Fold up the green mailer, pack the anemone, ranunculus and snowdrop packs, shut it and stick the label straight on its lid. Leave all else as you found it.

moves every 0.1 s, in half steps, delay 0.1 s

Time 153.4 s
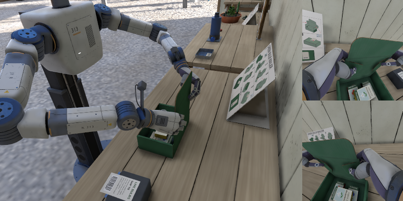C535 R514624398532561572591500459004t514539622i521558624m504559624r488558621l473558609e399580350 L530625433468561428409500541004t514461622i521442624m504441624r487441622l473442610e502592558

R490498498t500499500l500501500 L494500509l500499500
R486498491t501499500i500502500m500502500r500502500l500503500 L498498516t500501500i500498500m500498500r500498499l500497500e498490516
R482496481 L502498525i500500499e499484522
R481496469t501488500i499511500m500512500r501508500l499514500 L512496536t501512500i500489500m500489500r500488500l499487500
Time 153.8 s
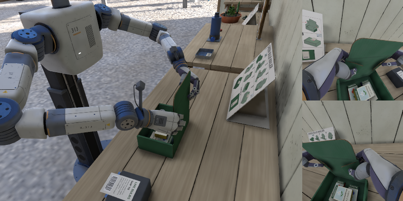C535 R512624397532561572591500459011t514536623i522562625m504562624r488562622l473561610e396579349 L529624435468561428409500541011t514464623i521438625m503438624r487438622l472439610e502591561

R477496458t501488500m500510500r500509500l500507500 L518496545t501512501r500493500l500491500
R475490447t501482500i499513500m500513500r500514499l500510500 L525490553t502519500i500485500m501488500r501488499l500490500
R474484436t500494501i500503500m500502501r499506500 L529482560t501507501i500497501m501497501r500496500l501496499
R476472445493502496500t500488501i500510500m500510501r499512500l500515500e465476492 L520484556t500504501i500499501m500498501r500496500l500494499
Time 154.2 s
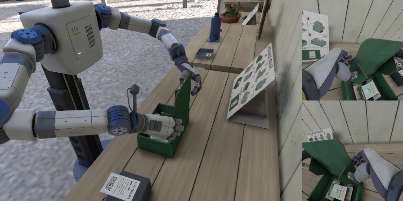C535 R508623388532561572591500459039t515520623i521574625m504574624r488574621l472572610e389578348 L533623444468561428409500541039t515480624i521425625m504426624r488427621l472427610e501585569

R474466469481506493500t500490501i500510501m500510501r500510500l501511500e468452488 L500494545
R474460490472510489500i500509500m500509500r500509500l501508499 L483502537
R473458500470510487500l500504499 L477506536
R473454502468512486500e457498500 L473506535
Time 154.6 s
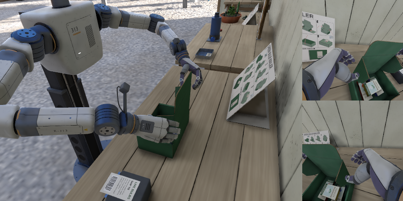C535 R503616381539569562589490456059t515510625i521584625m504584625r488584622l473584609e382570346 L533622453468561428409500541040t515481625i521426626m504426625r487425622l472423609e498582576

R473452500464514485500e454520506 L473506537
R472450497462516485500e455520506 L472506539
R484448517455516481500e480532508 L466512541
R500446545446518477500e514554509 L455526541502500499500
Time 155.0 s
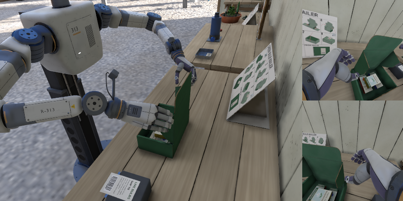C535 R498607381551577539583470452060t515509625i521584625m504584625r488585622l473586609e375574347 L527623460468561428409500541040t515481625i521426626m504425625r487425622l472423609e493581584

R520442574438522473500e566580517 L453540526507500497500
R534444592437526473500e612592528 L458556496509500496500
R551460598438526473500e647598547 L464566471511500496500
R566488596442522476500e654596569 L468566462511500496500
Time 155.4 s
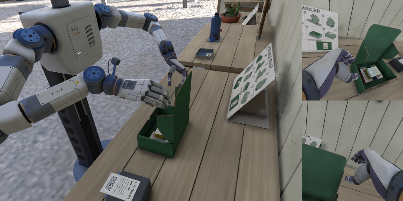C535 R502596394568574498567438460060t515509625i521584625m504584625r488585622l473586609e393590353 L518632463469565431409500541040t515481625i521426626m504425625r487425622l472423609e489588584

R574518585449518480500e634584577 L472560463509500496500
R571540566461514483500e598566574 L477554468507500496500
R554546543473508485500e555546554 L483544476
R530542519484504488500e519530531 L488536481
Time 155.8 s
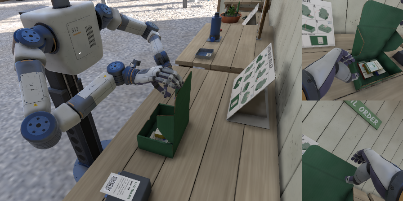C535 R516599408575559469553419475060t515509625i521584625m504584625r488585622l473586609e414604367 L513644457471570435409500541040t515481625i521426626m504425625r487425622l472423609e488598578

R511528505494500490500e501516513 L493524486
R502514499
hold
hold
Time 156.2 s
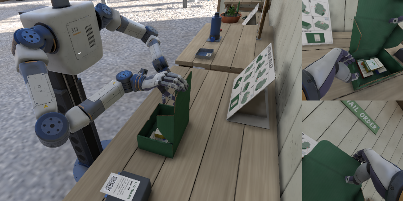C535 R519604409577553466549415479060t515509625i521584625m504584625r488585622l473586609e414606368 L512648454471570435409500541040t515481625i521426626m504426625r487425622l472423609e488601576

Lm501500500
R500500500
R502504499499500498500 L498504500
R507508497497500495500 L494510501
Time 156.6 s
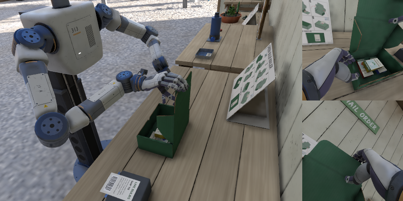C535 R519604409578553466548415479060t515509625i521584625m504584625r488585622l473586609e414607368 L512648454471570435409500540040t515481625i521426626m504426625r487425622l472423609e488601576

R510514494494500488500 L492518500
R512516494492500482500 L492526498
R507516496488500471500 L497526497m499500501
R502516499482500463500
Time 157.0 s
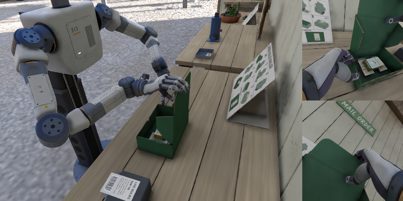C535 R521606408584540463537409484060t515509625i521584625m504584625r488585622l472588609e413609370 L511650454471570434409501541039t521480624i521426626m504426625r487425622l472423609e487602576

R496518501482500463500e497518514 Lt492501500
R491518502486500470500 Lt491501500
R491518502489500475500 Lt489501500
R496518501488500473500l501496501 Lt488501500
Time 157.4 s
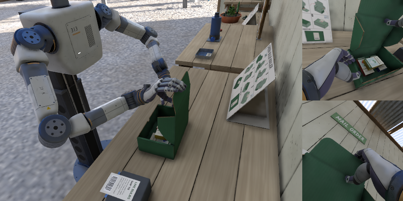C535 R519606409590517460516402494060t515510624i521586625m504584625r488585622l472590608e412612372 L511650455471569434409500541039t521480624i521426626m504426626r487425622l472423609e487602576

R498520501486500470500l501495502 Lt487501499i500500499
R498520500487500468500t500498500i500498501l501494502 Lt486502499
R491522504489502475500t500497500i500497501 Lt485502499
R477528511496502489500l501493502 Lt484502499
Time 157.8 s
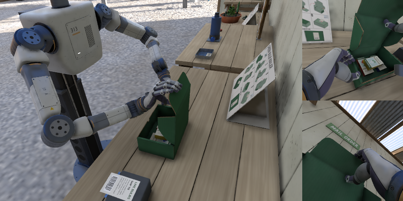C535 R517608410591496460496400502060t515511624i521587626m504584625r488585622l472590609e413615375 L511650454471569434409500541039t520480624i521426625m504426625r487425622l472423609e487602576

R468536515501500502500t500496500i500495500l501492502
R466546515506500510500t500499500i500494500 Lt483502499i500500501
R473548512507500514500t500501500i500494500l502491502 Lt482502499
R479548510508500516500i500495500 Lt481502499
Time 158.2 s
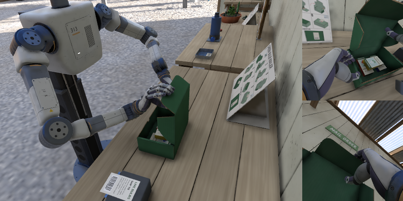C535 R510614413591500460500400500061t515508624i521584626m504584625r488585622l472588609e408618376 L511650454471569434409500540039t519480624i521426626m503426625r487425622l472423609e487602576

R477544511512500526500l502493501e474506496 Lt480502499m501500500
R465540517518502539500l501495501e464502487 Lt480502499
R466530515523500551500i500498500l501496500e463496483 Lt479502499
R479520510526500557500i500497500l500499500e471492483 Lt480502498
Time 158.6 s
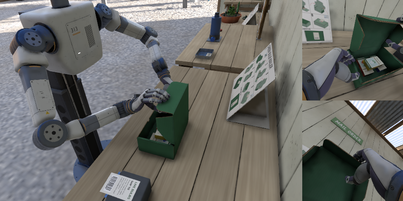C535 R503622416588525461523403490061t515509624i521585625m504586625r488585622l473582610e402619374 L511649454471569434409500540039t517480625i521426626m504426625r487425622l472423609e487602576

R493510503524500555500l500504499e487488485 L504496507505500497500m501499500
R498506501522500548500l499505499e499488487 L510454521509500496500t480502497
R500504500515500534500m501498500 L523400524514502493500t496501499
R498504501508500520500m501497500l500502500 L534366522523504491500t513499502m499500500e547404511
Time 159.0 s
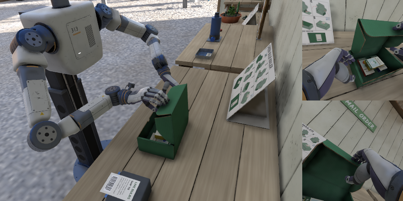C535 R502624416576556466551417477061t515509624i521585625m504587625r488585622l472586609e401617372 L513641458472573438408499540041t499482623i521426626m505425625r487425622l472423609e490595579

Rm501496500l500501500 L539356509533504491500t515499502e559402485
L545354494539506491500t511499501e565410452
Rm500496500 L542364463548506489500e577418407
Rm500496500 L539376423556506489500
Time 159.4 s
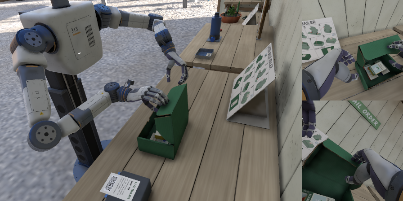C535 R501624417574558467553419477060t515509624i521584625m504586625r488585622l472587609e401617372 L521613458476588460409495542040t514481625i521426626m504425625r487425622l472423609e502577571

Rm500496500 L519408385560506487500
Ri501498500 L496446359557504485500
Rm500496500 L477486361547502484500
Rm500495500 L470512384534500485500e495466330
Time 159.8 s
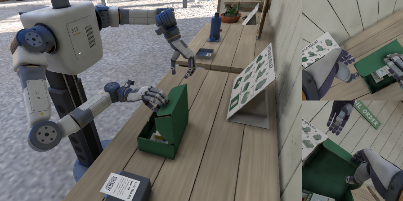C535 R501624417574558467553419476060t515509624i521583626m504585625r488585622l472587609e401617372 L522601435484599496410487541040t515481625i521426626m504425625r487425622l472423609e513564530

L477520423521500490500e488478392
Ri500499500 L488514462e491494449
L498506491500500498500e497500485
Ri499500500m500496499 L502500500e500502500
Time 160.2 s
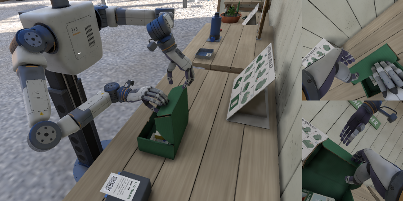C535 R501624417574558467553419477059t515509624i522583626m504585626r488585622l472587609e401616372 L519604425488599505409487540040t515481625i521426626m504425625r487425622l472423609e512562516

Rm500496499
L500504498
Ri500501500 L499524496500496500500
L498544491500494498500
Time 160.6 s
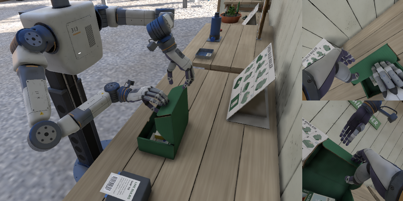C535 R501624417574558467553419477059t515509624i521583625m504584625r488585622l472587609e401616372 L519605425488599504409487539040t515481625i521426626m504425625r487425622l472423609e512563516

L498552491
L499548496
Rm500496500 L500544498498498500500
R497502495i500501499 L500540500
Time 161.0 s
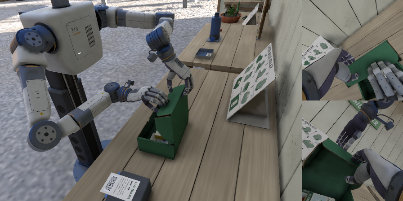C535 R501624417574558467553419477060t515509624i521584625m504584625r488585622l472587609e401616372 L519614424489599504408488537040t515481625i521426626m504425625r487425622l472423609e511568515

R470496481 L498532501499500498500
R442490460501498502500t500506500i500494500m500492500r500494500l500494500 L491522504497500493500
R425490433503494507500t500512500i500487501m500488500r500488500l500488500 L482518508496500489500t500499500
R428498411504492511500t500512500i500487501r500488500l500489500e401412423 L473518510494500482500e501504513
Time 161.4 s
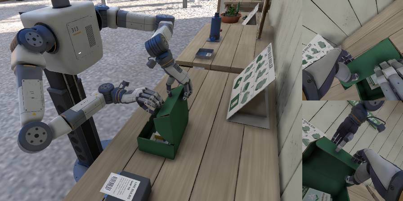C535 R492622410573560469556420477048t515514624i521578625m504576625r488579622l472580610e390611365 L517619425493600502407492537041t515482624i521426626m504425625r487425622l472423609e511571516

R435504399505490514500t500510500i500495500m500495500r500494500l500496500e396390426 L463522516489500475500
R440508396505488514500t500503500i500496500m500498500r500495500l500496500e393382440 L454530520487500466500t501499500
R437512399506488512500t500503500e395380457 L443542526483500457500
R430514405504490509500t500505499i500494499m500498500 L438552527481500450500t500498500i500500499
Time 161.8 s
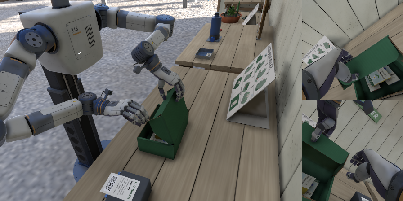C535 R479624390570567476564426479032t515523625i521570626m504570625r488571622l472573609e369588352 L509624428515599494408516537041t515481624i521425626m504425625r487425622l472423609e511574518

R419518417501492502500t500501500i500499500m500501500 L439560525479500450500i500501499
R408522429499494496500m500500501 L446566522479500450500m501501500
R400526437496496489500m500500501 L457568519480500452500
R398528443495496486500m500499500 L466566515482500455500t500498500e462580477
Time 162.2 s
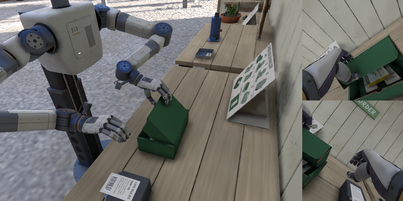C535 R461628375572566479563425482030t515524624i521569626m504570626r488570622l472572609e354568351 L500635432547586481420551532042t515482624i521425625m504425625r487425622l472423609e506586513

R398532445497496485500 L473564512483500459500e459586490
R404538445497498485500 L477556509487500468500t501500500i500498501m500499500r500497500l500498500e458582503
R426560446497506487500 L484536507501500502500e475560529
R453580448496512489500 L491516504517500541500t500501499i500496500m500497499r500496500l500496500e494528542
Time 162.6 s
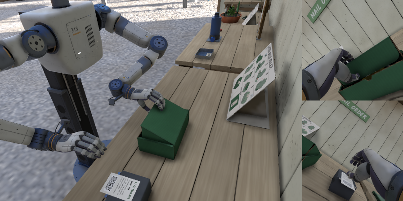C535 R442636363579558478556418485030t515524624i521569626m504569625r488570622l472572609e350562352 L495644434561575475430566528047t515485625i521422626m504422626r487423622l472421609e499601514

R477584458496516491500 L495504503528500566500t500500499r500497500e513496542
R492572465497516493500 L497500503533500578500t500502500m499499500
R500542482499510496500 L500502502533500578500m499500500
R501516494 L502508500530500575500e511484513
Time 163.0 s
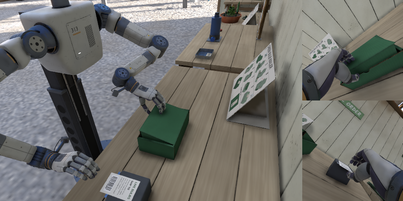C535 R439649356579553470550415481030t515524624i521569626m504569625r488570622l472572609e353575353 L493646435518598493409519537051t515485624i521420625m504418625r487420622l472418609e502599521

R500502500 L504514499526500566500m500502500e509486506
L505514497520500554500i500501500e506490499
L502512499513500534500m500502500
L502502499508500518500
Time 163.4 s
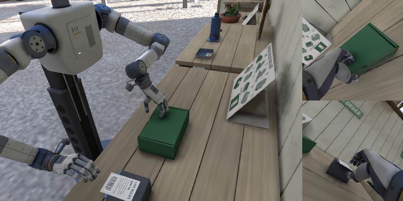C535 R439649356579553470550415481030t515524624i521569626m504569625r488570622l472572609e353576353 L493648435481598507409480536050t515486624i521420625m504420625r487420622l472418609e503597521

L502478500504506509500
L507454504501514504500t500495500i500505500m500505500r500505500l500506500
L525448508498532501500i500505500
L540464513496548501500t500495500i500505500m500505500r500505500l500506500
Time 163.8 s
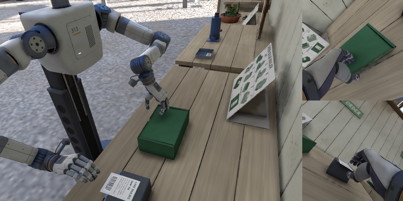C535 R439649356579553470550415481030t515524624i521569626m504569625r488570622l472572609e353576353 L494641436478597510414476545043t515483624i521424625m504425625r487424622l472423609e505593523

L548480515495560503500t500496500i500504500m500504500r500504500
L550490516495562503500t500491499i500504500m500502500
L548492513495562503500t500498500i500502500e512472546
L548492513495562503500t500489498i500506499m500503499
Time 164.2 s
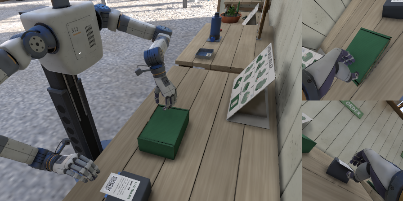C535 R439649356579553470550415481030t515524624i521569626m504569625r488570622l472572609e353576353 L504638439481597516441476577032t515476624i521429625m504428625r487428622l472426609e508588533

L548492515495562503500t500502500i500499500m501500500
L547494517495562503500
L548492515496562501500m500499501
L546492513496562501500
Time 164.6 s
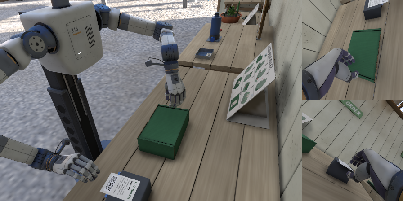C535 R439649356579553470550415481030t515524624i521569626m504569625r488570622l472572609e353576353 L514636442487597520478478595034t515477624i521428625m504428625r487428622l472426609e509584538

L540494512498554501500
L531494509498542501500
L517496506498526501500
hold
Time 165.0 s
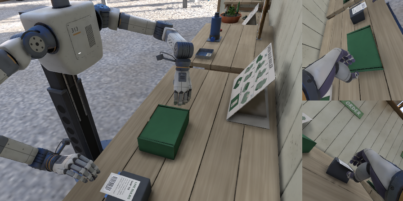C535 R439649356579553470550415481030t515524624i521569626m504569625r488570622l472572609e353576353 L520635444492597521508480598034t515478624i521428625m504428626r487428622l472426609e510583537

hold
hold
R520508492 L500502500
R539516484t500505500i500495500m500495500r500495500l500495500
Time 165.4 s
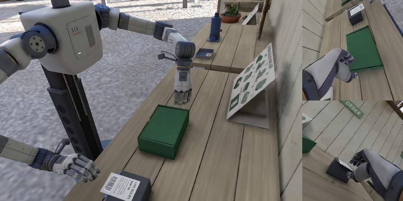C535 R440650356579553470550415481030t515524624i521569626m504569625r488570622l472572609e353576353 L520635444492598521509480598034t515478624i521428625m504428626r487428622l472426609e510583537

R550516481t500505499i500497499m500499499
R548514480t500504500i500496500m500496500
R539508484t500505499i500497499m500499500
R527504490t500501500i500499500m500498500
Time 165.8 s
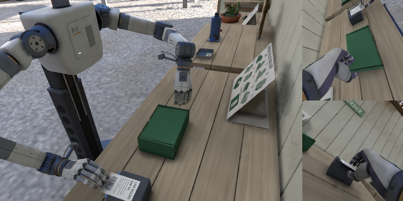C535 R449653352579553470550415481020t515529624i521564625m504565625r488565622l472567609e356582353 L520635444492598521509480598034t515478624i521428625m504428626r487428622l472426609e509583537

R514500493t500505499i500497500
Rt500498500i500502500m500501500
R502500500t500504499i500498499m500499500
Rt500502501i500496500m500496500r500495500l500494500
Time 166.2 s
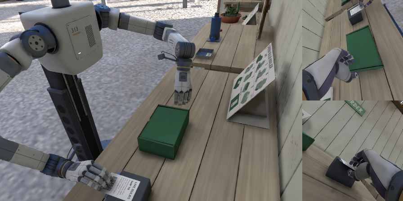C535 R451653351579553470550415481018t515531623i521564625m504565625r488565622l472567609e357582353 L520635444492598521509480598034t515478624i521428625m504428626r487428622l472426609e509583537

R500500502t500502501i500497501
Rt500501501i500497501m500496500r500495500l500494500
Rt500504500i500495500m500496500r500495500l501494500
Ri500494500m500496500r500495500l500494500
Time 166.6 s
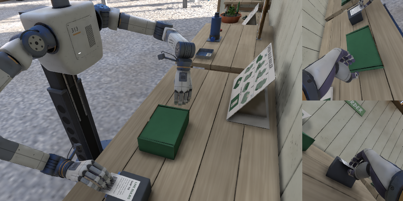C535 R451653351579553470550415481010t515534624i521559626m504560625r488559622l472560610e357582353 L520635444492598521509480598034t515478624i521428625m504428626r487428622l472426609e509583537

Rt500505500i500494500m500495500r500495500l500494500
Rt500504500i500494500m500495500r500494500l500495500
Rt500504500i500499499m500495500
Rt500506500m500495500
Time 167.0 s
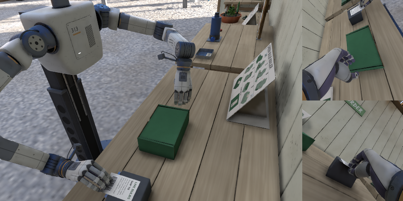C535 R451653352579553470549415481003t515537625i521555627m504555626r487552622l472553610e357582353 L520635444492598521509480598034t515478624i521428625m504428626r487428622l472426609e509583537

Rt500508497i499494498m500499499r500497499l500497500
Rt501514495i499490498m500497498
Rt502519492i499488497m500495497r501497499
hold
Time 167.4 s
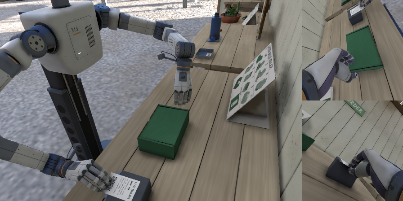C535 R451652352579552470549415482000t515539625i521553626m504554625r487551622l472550610e357582353 L520635444492598521509480598034t515478624i521428625m504428626r487428622l472426609e509583537

Rt502517493
Rr500497498
hold
hold
R500488500
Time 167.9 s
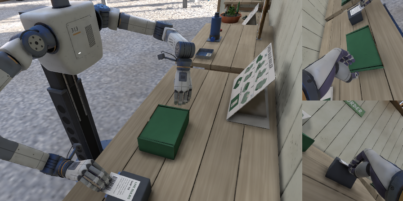C535 R451652352580552470549415482000t515540624i521553626m504554625r487551621l472550610e357582353 L520635444492598521509480598034t515478624i521428625m504428626r487428622l472426609e509583537

R498470500
R496448501
R489432504
R486420507t501513495i499490496m501497498r501500500
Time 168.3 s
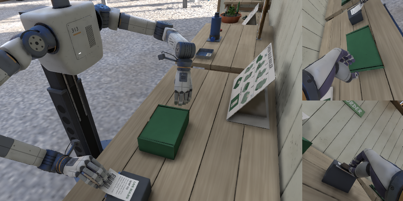C535 R450643352579553470550415481000t515542623i521552626m504553625r488549620l472550610e354574352 L520635444492597521509480598034t515478624i521428625m504428626r487428622l472426609e509583537

R487414511
R504414528
R523422551 L502500500
R552450578
